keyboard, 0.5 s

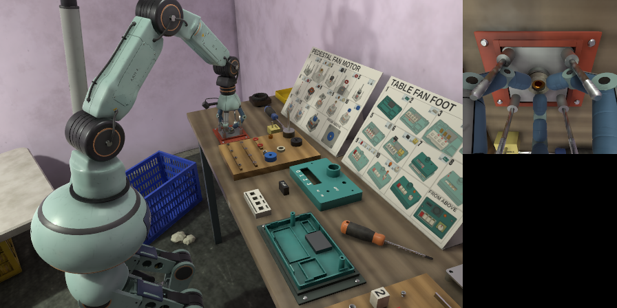R -62 607 1250, -4 100 -1, 23 2 97, 21, tips 0 -20 132, 15 8 133, -15 9 132. Base. Camera 633, -5 50 87, 100 9 0

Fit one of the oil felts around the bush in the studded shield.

> f3 x14
